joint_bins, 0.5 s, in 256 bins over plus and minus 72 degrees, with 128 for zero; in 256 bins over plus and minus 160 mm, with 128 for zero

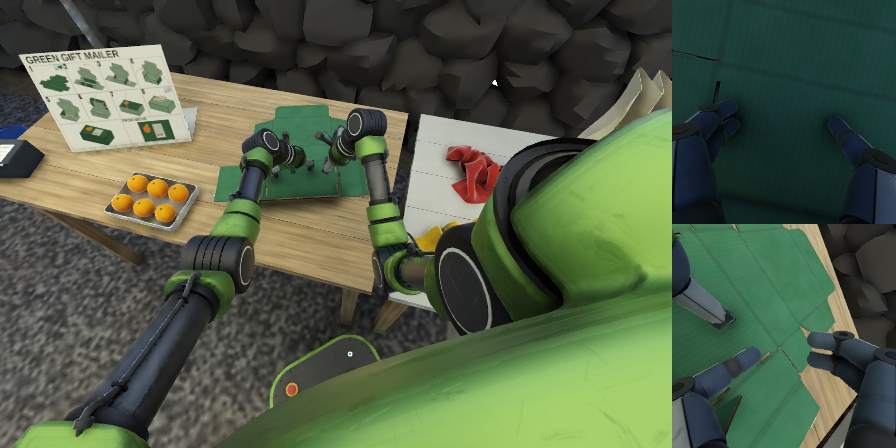R joints 17 17 103 28 -105 34, 659 -326 897, 74 -11 -67, 39 -73 56, 45, tips 0 -32 130, 12 30 131, -12 30 131. L joints -31 50 37 37 -61 83, 704 -202 821, 40 -9 -91, -31 -95 -4, 100, tips 0 59 145, 12 -58 146, -12 -58 147. Torso joints 556. Base. Head -29 60. Camera 88 -32 1545, 44 -24 -87, -48 -88 0

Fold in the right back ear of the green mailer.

137 148 93 146 130 172 92 128 128 128 128 128 128 128 128 128 128 128 128 128 128 128 173 128 128 128 128 128 128 128 128 128 128 128 128 128 128 128
